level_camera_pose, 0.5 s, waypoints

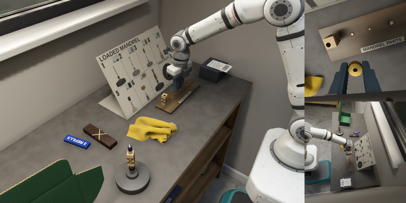R 113 642 881, 0 100 1, 75 -1 67, 23. Camera 752, 0 63 77, 100 0 0
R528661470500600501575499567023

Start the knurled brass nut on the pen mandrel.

R510646429500600501548499587000
